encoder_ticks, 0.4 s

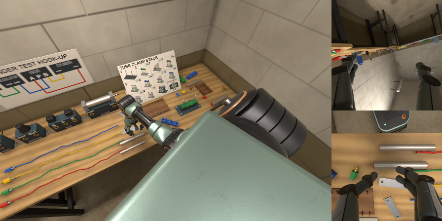R joints 19 -1 73 1 -96 -73, 499 -225 73, -8 3 -100, 29 96 0, 40, tips 0 -29 146, 12 28 147, -12 28 147. L joints -42 21 104 -74 -51 5, 303 502 133, 63 72 -29, -65 69 30, 126, tips 0 75 145, 12 -74 147, -12 -74 147. Torso joints 932. Base. Head -47 54. Camera 102 -53 824, 40 -43 -81, -73 -68 0
2260,2040,2879,2059,953,1220,40,0,-29,146,12,28,147,-12,28,147,1569,2282,3233,1211,1467,2108,126,0,75,145,12,-74,147,-12,-74,147,932,0,0,2048,1511,2663

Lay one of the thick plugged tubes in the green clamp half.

2240,2037,2887,2050,983,1594,39,0,-29,146,12,28,147,-12,28,147,1569,2282,3233,1211,1467,2108,126,0,75,145,12,-74,147,-12,-74,147,932,0,0,2048,1511,2663
